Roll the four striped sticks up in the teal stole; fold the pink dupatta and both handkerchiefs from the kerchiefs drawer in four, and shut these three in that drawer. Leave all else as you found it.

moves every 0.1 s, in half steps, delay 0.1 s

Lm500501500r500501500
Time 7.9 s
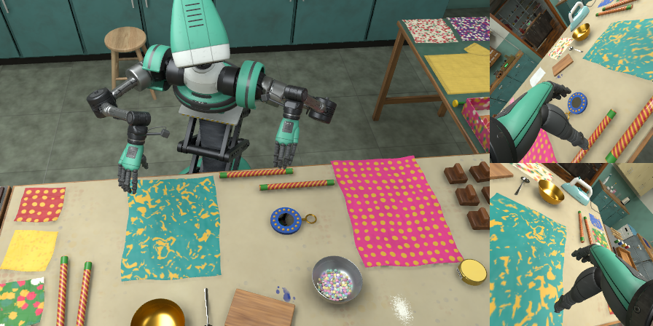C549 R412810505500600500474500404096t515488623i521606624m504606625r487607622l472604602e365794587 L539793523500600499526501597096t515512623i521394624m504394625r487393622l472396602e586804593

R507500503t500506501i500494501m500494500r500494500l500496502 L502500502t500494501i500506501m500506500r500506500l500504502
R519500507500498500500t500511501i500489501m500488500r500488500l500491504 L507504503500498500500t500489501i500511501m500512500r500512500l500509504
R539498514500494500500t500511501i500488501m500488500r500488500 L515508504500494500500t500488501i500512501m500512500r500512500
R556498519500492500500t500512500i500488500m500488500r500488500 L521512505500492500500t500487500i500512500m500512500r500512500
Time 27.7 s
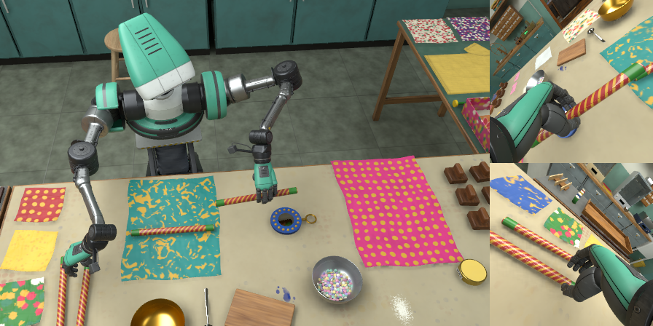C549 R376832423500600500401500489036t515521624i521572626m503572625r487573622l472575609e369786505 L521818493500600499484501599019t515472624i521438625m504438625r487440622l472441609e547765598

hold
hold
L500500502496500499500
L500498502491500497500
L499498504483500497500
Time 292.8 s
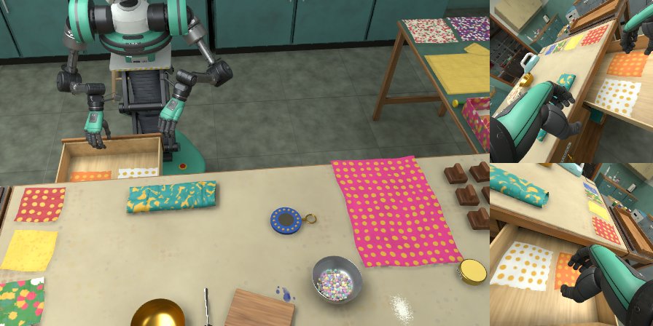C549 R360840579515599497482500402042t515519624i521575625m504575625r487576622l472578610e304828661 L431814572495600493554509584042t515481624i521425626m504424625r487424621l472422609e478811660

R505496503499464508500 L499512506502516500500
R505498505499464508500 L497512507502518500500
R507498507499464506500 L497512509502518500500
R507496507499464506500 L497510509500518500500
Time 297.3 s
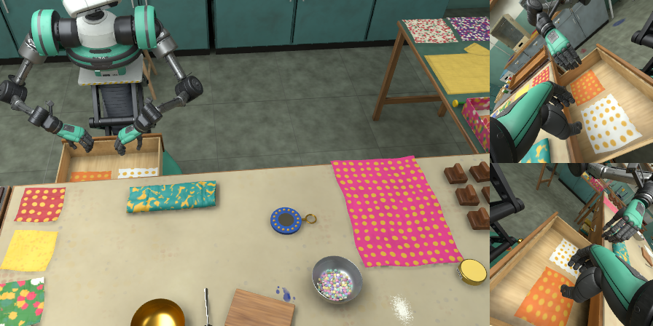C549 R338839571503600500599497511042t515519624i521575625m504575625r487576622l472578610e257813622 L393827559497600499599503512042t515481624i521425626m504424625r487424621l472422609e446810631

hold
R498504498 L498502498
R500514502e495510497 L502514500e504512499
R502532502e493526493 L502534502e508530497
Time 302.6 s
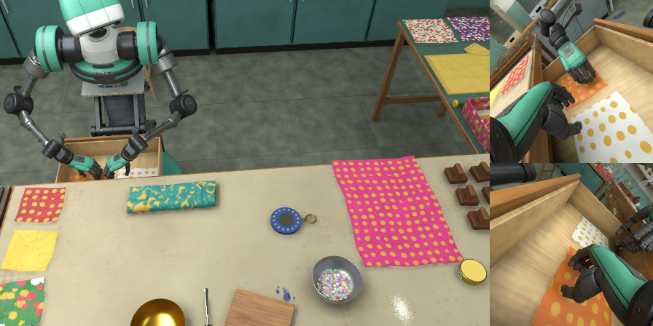C549 R336885571502600500599498511041t514519624i521575625m504575625r487576622l472578610e256832626 L376863554498600500599502511042t515481624i521425626m504424625r487424621l472422609e438832626

R497506519t502499501
R497506521
R496506523t503499501
R496506523t504499501
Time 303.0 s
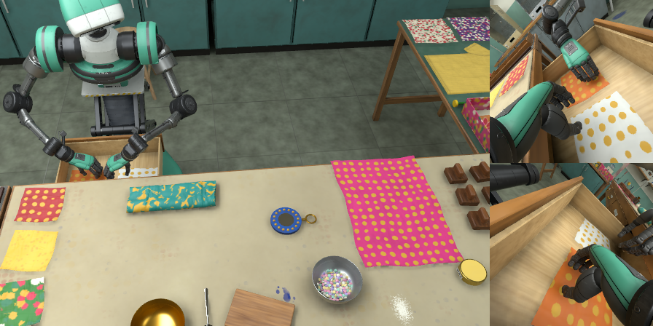C549 R335885574502600499599498511042t512518624i521575625m504575625r487576622l472578610e254832628 L376863554498600500599502511042t515481624i521425626m504424625r487424621l472422609e438832626

R495506521t505499500
R497506519
R496506515t506499500
R498506511
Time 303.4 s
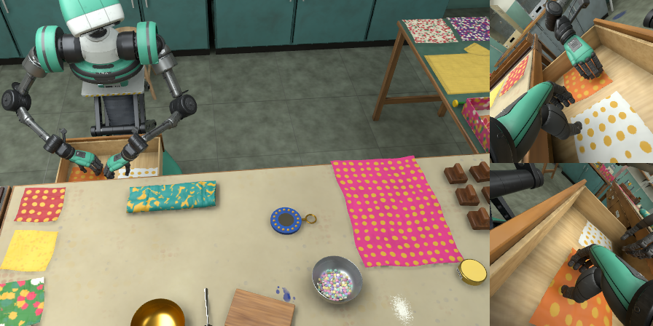C549 R335885578502600499599498511042t514518624i521575625m504575625r487576622l472578610e252831631 L376863554498600500599502511042t515481624i521425626m504424625r487424621l472422609e438832626

Rt505500501
R499506504
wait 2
L490500500
L477500498
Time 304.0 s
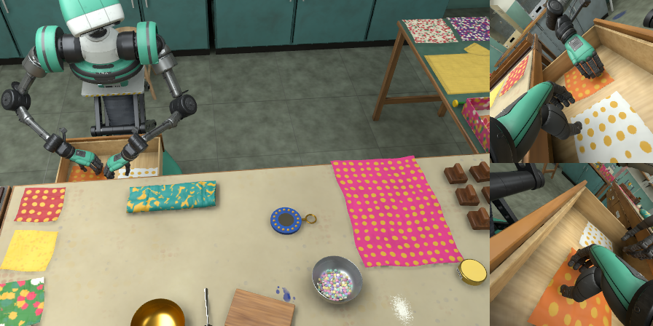C549 R335885579502600499599498511042t515518625i521575625m504575625r487576622l472578610e252831631 L376863554498600500599502511042t515481624i521425626m504424625r487424621l472422609e438832626

L461504496
Rt503500500 L450506494
L444510493
L440512491
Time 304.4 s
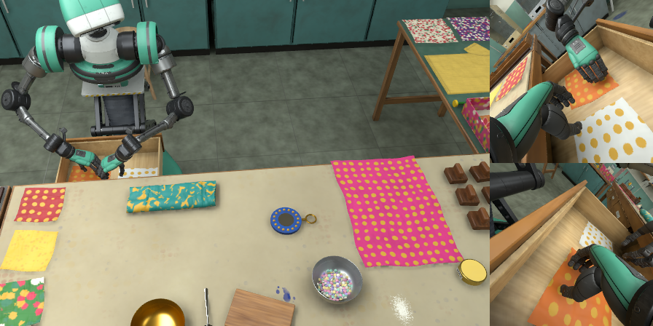C549 R335885579502600499599498511042t515518625i521575625m504575625r487576622l472578610e252831631 L368864553498600500599502511042t515481624i521425626m504424625r487424621l472422609e434832624

L440516493
L442518493
L444522493
L444526495
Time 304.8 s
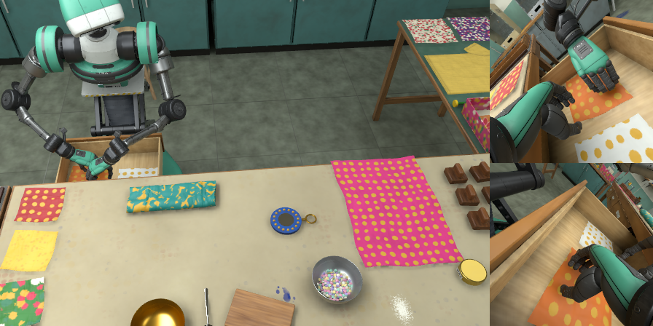C549 R335885579502600499599498511042t516518625i521575625m504575625r487576622l472578610e252831631 L356867552498600500599502511042t515481624i521425626m504424625r487424621l472422609e426833620

Rt502500500 L446530494
L450534494
L456536493
L463536494
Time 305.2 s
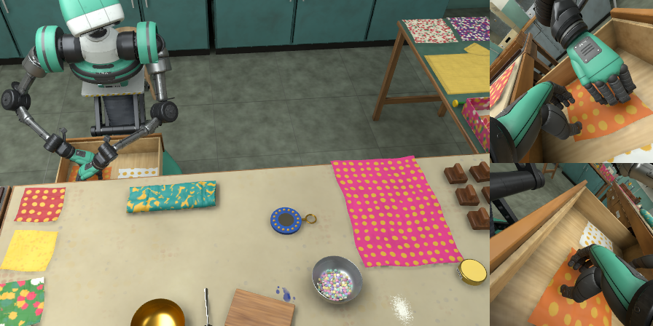C549 R335885579502600499599498511042t515518624i521575625m504575625r487576622l472578610e252831631 L344874551498600500599502511042t515481624i521425626m504424625r487424621l472422609e417833618

L473530496
L482522499
L490510500
hold
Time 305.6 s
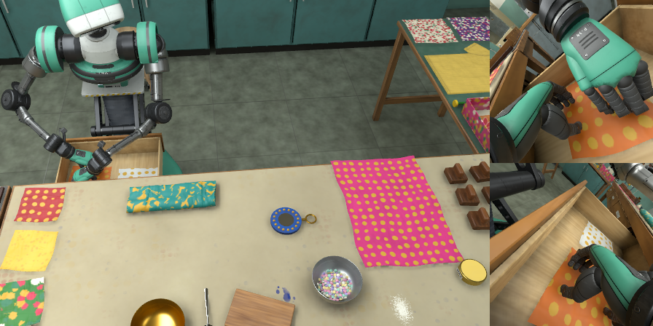C549 R335885579502600500599498511042t515518624i521575625m504575625r487576622l472578610e252831631 L338881550498600500599502511042t515481624i521425626m504424625r487424621l472422609e411833617

Rt502501500
L502500500
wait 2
L496500499500502500500
L494502499500504500500
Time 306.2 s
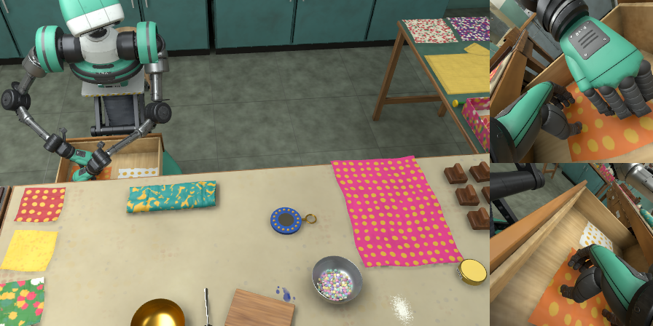C549 R335885579502600500599498511042t515518624i521575625m504575625r487576622l472578610e252831631 L337881550498600500599502511042t515481624i521425626m504424625r487424621l472422609e411833617

R500506502502500500500 L490504500500506498500
L488508500500508498500
R500506502500500502500t502501501 L492512499
L496514499
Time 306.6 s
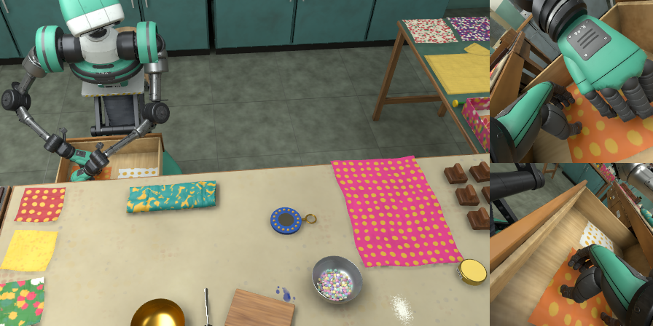C549 R335885579501600500599499511042t515518624i521575625m504575625r487576622l472578610e252831631 L335882550499600500600501507042t515481624i521425626m504424625r487424621l472422609e409832616

R501506504 L500512498
L500508500
hold
Rt502501500
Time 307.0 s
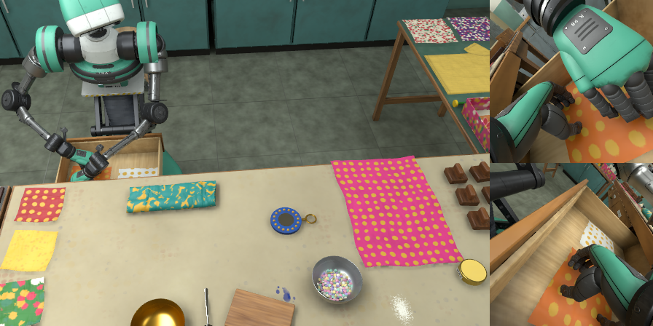C549 R335885579500600499599500511042t515518625i521575625m504575625r487576622l472578610e252831631 L335884549499600500600501506042t515481624i521425626m504424625r487424621l472422609e408832616

L500504500
hold
Rt501505499i500498500m500498500r500497500l501499500 Lt500498500i500503500m500503500r500502500l500502500
R500508502t500506499i500496500m500496500r500495500l501493500 L500506500502500500500t500496500i500505500m500505500r500504500l500507500
R500508502500500502500m500496500r500495500l500491500 L500508500i500506500m500505500r500504500l500504500
Rt500505500i500496500m500496500r500495500l500497499 Lt500495500i500506500m500505500r500504500l500504500
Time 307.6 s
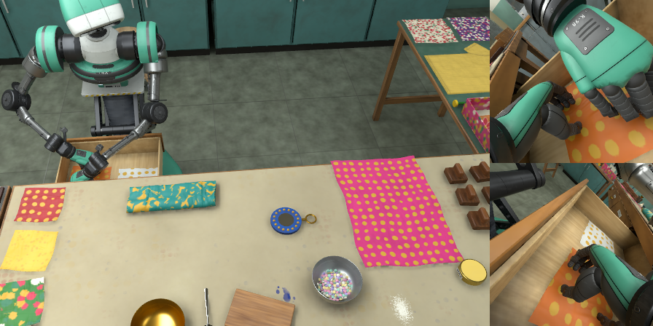C549 R335885579500600499599500511038t515519624i521572625m504572625r487572622l473573610e252831631 L335884549499600500600501506037t515481624i521428626m504428625r487427621l472426609e407832615

Ri500496500m500496500r500495500l500497499 L502508500500500498500i500505500m500505500r500504500l500504500
Rt500504500m500496500 Lt500495500r500504500
Ri500496500 Lt500495500
Rt501506499i500498500m500499500r500497500l500497500 Lt500498500r500502500l500501500
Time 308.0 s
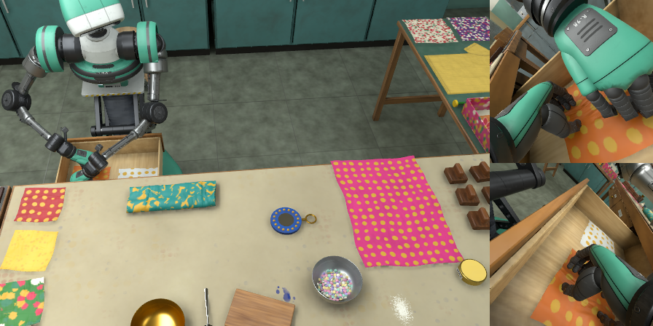C549 R335885579499600499599501511030t514523624i521568625m504568625r487567622l472569609e252831631 L335884549500600500600500506028t515477624i521433626m504433625r487432621l472431609e407831615

Rt502518495i500492498m500496499r500497500l500497500 Lt501490498i500507498m500503499r500507500l500506500
Rt503527491i500487496m500493498r500497500l500497500 Lt502480495i500512497m500506498r500507500l500507500
Rt502521493i500489497r500497500l500497500 Lt502481494i499511497m500506498
Rt501507498i500496499r500497500l500497500 Lt501491498i500505499m500503500r500504500l501504500
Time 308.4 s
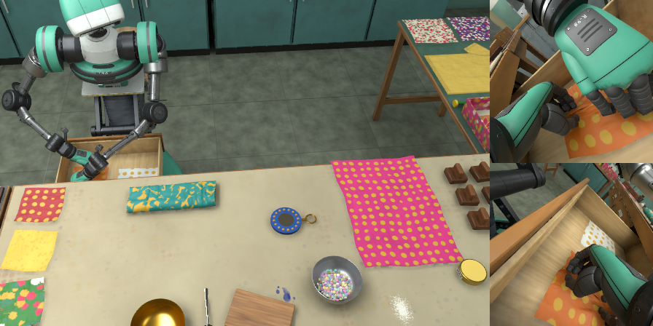C549 R335885579500600500599501511000t517544618i521558622m504562623r487564622l472566609e252831631 L335885549500600500600500506008t516463621i521442623m504438623r487439621l472437609e407831615

Rt500498502i500499501m500499501r500497500l500496500 Lt499502501i500500501r500503500l500503500
Rt499494503i500501501m500500501r500497500 Lt499506502i500499501r500503500l500503500
Rt499493503i500501501m500500501r500497500l500497500 Lt499506502i500498501m500500501r500503500l500503500
Rt499494502i500502501m500500501r500497500l500497500 Lt499505502i500498501m500500501
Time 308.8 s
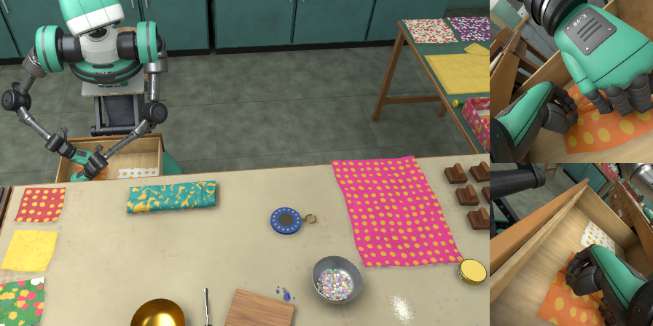C549 R335885579500600500599500511003t516541621i521558623m504560624r487560622l472561609e252831631 L335885549500600500600500506005t516462622i521444623m504440624r487442621l472441610e407831615

Rt499489503i500507502m500505502r500506500l500505500 Lt499505501i500497501
Rt500489503i500510503m500508502r500509500l500509500 Lt500504501i500498501r500501500
Rt500490502i500511503m500509502 Lt500504501l500501500
Rt500492501i501510502m500507501 Li500498501m500499501
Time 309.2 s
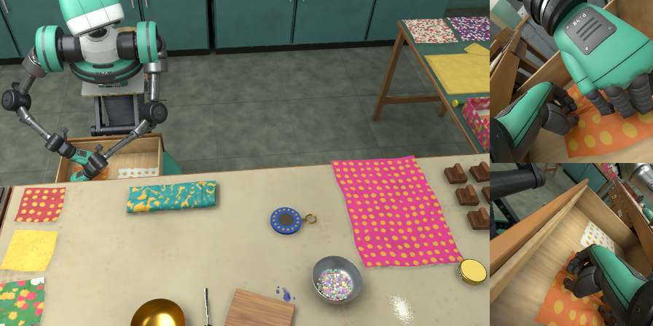C549 R335885579500600499599500511017t515532624i521562625m504565625r487565622l472567609e252831631 L335884549500600500600500506009t515466623i521443624m504441624r487444621l472442610e407831615

Rt500494501i501509501m500505501 Lt500503501
hold
Ri500506501m500501501 Lt500503501
R498508500
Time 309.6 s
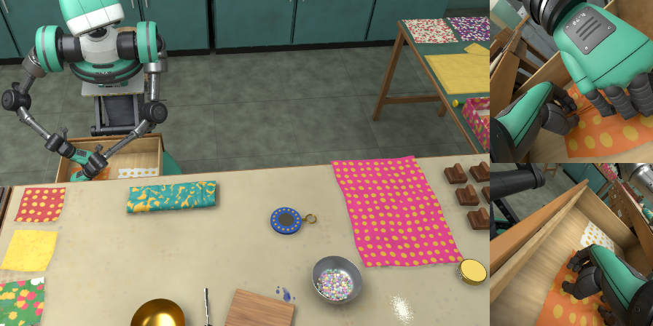C549 R335885579500600499599500511028t515526625i521569626m504569626r487567622l472569609e252831631 L335884549500600500600500506011t515467623i521442624m504441624r487445621l472443609e407831615

Ri500503501
Rm500500501
Rt500499500i500502500m500499500
Ri500501500 Lr500501500
Rm500499500
Rt500501500i500500501m500499500
Rm500498500
Rt500499500i500502500m500501500r500502500l500502500
R498500500t500492500i500508500m500507500r500508500l500508500 Lt500494499i500502500m500502500
R496490499502500500500t500491500i500510500m500508500 L502504500t501484495i500508498m500504499
R495486497 Lt503474489i500513495m500507497
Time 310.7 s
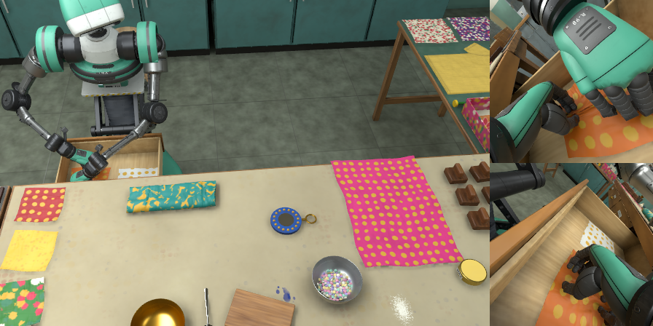C549 R335885579500600500599500511031t515524625i521571626m504569626r487570622l472572609e252831631 L335884549500600500600500506010t516467623i521443624m504441625r487446621l472443609e407831615

R493490497t500498500i500501500 Lt503478490i499512495m500507497r500501500l500502500
R496496499i500498500 Li499513495r500502500
R498500498t500501500 Lt503480491m500504499r500502500l500502500
R500504498i500498500 Li499514494r500502500l500502500
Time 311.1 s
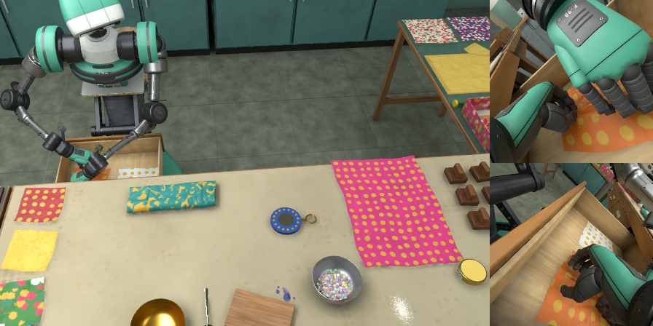C549 R334883579500600500599500511043t515518625i521577626m504575626r487575622l472577609e251830631 L335884549500600500600500506000t515458621i521445624m504447622r487446621l472445610e407831615

R500506500 Lt503479491i499515494m501504499r500502500l500502500
R500508500 Li499516494m501505499r500502500
R500508500 L500504502500500500500t503479490r500502500l501502500
R500508500 L500504502t503478489i499517493m500506498r500502500
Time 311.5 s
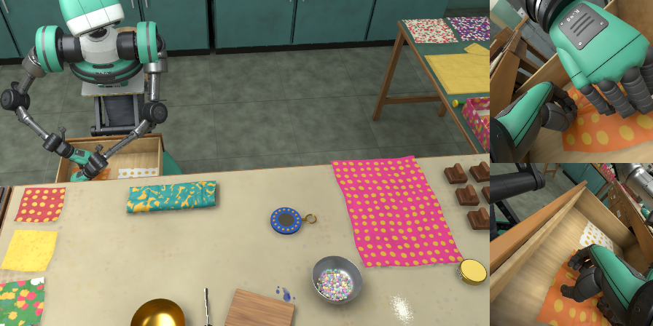C549 R334884579500600500599500511041t515519625i521575626m504575626r487575622l472577609e251831631 L335884549500600500600500506000t515457622i521445625m504448623r487449621l472447610e407831615

R500508500 Li499517493r500502500l500502500
Lt504477489
Li501518493m501506498
Ri500500499 Lr500501500l500501500
